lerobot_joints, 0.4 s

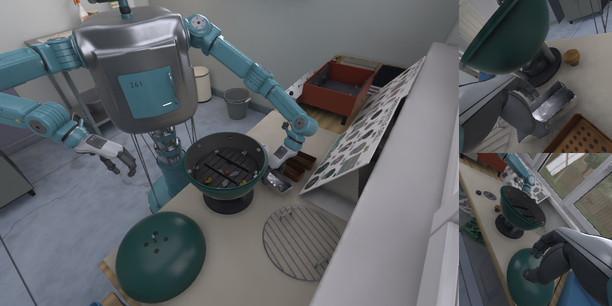R joints 105 54 -108 113 88 -35 3, 479 -139 1003, 6 8 -99, 54 84 10, 33, tips 15 23 124, 23 71 125, 7 71 125. L joints 57 37 -43 45 92 -78 -87, 546 340 827, 0 0 -100, -22 98 0, 65, tips 15 -7 125, 23 -87 126, 7 -86 125. Torso joints 325. Base. Camera 1033 8 1492, -69 23 -68, 37 93 -5
{"right_j1.pos": 105.2, "right_j2.pos": 53.9, "right_j3.pos": -108.3, "right_j4.pos": 113.4, "right_j5.pos": 88.4, "right_j6.pos": -34.9, "right_j7.pos": 2.6, "right_grip.pos": 34, "right_thumb_x.pos": 14.6, "right_thumb_y.pos": 22.9, "right_thumb_z.pos": 124.1, "right_index_x.pos": 23.3, "right_index_y.pos": 70.9, "right_index_z.pos": 125.3, "right_middle_x.pos": 6.9, "right_middle_y.pos": 71.0, "right_middle_z.pos": 124.9, "left_j1.pos": 56.6, "left_j2.pos": 37.3, "left_j3.pos": -42.6, "left_j4.pos": 44.9, "left_j5.pos": 91.7, "left_j6.pos": -77.6, "left_j7.pos": -87.2, "left_grip.pos": 67, "left_thumb_x.pos": 15.3, "left_thumb_y.pos": -7.0, "left_thumb_z.pos": 124.6, "left_index_x.pos": 23.4, "left_index_y.pos": -86.7, "left_index_z.pos": 125.7, "left_middle_x.pos": 6.5, "left_middle_y.pos": -86.4, "left_middle_z.pos": 125.3, "t1.pos": 325.0, "forward.pos": 0.0, "left.pos": 0.0, "turn_left.pos": 0.0}

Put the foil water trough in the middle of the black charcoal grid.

{"right_j1.pos": 105.2, "right_j2.pos": 53.9, "right_j3.pos": -108.3, "right_j4.pos": 113.4, "right_j5.pos": 88.4, "right_j6.pos": -34.9, "right_j7.pos": 2.6, "right_grip.pos": 34, "right_thumb_x.pos": 14.7, "right_thumb_y.pos": 22.8, "right_thumb_z.pos": 124.1, "right_index_x.pos": 23.3, "right_index_y.pos": 71.2, "right_index_z.pos": 125.3, "right_middle_x.pos": 6.9, "right_middle_y.pos": 71.1, "right_middle_z.pos": 124.8, "left_j1.pos": 56.5, "left_j2.pos": 36.4, "left_j3.pos": -42.5, "left_j4.pos": 43.0, "left_j5.pos": 91.5, "left_j6.pos": -77.0, "left_j7.pos": -88.7, "left_grip.pos": 65, "left_thumb_x.pos": 15.3, "left_thumb_y.pos": -9.0, "left_thumb_z.pos": 124.6, "left_index_x.pos": 23.4, "left_index_y.pos": -84.7, "left_index_z.pos": 125.7, "left_middle_x.pos": 6.5, "left_middle_y.pos": -83.4, "left_middle_z.pos": 125.3, "t1.pos": 325.1, "forward.pos": 0.0, "left.pos": 0.1, "turn_left.pos": 0.0}
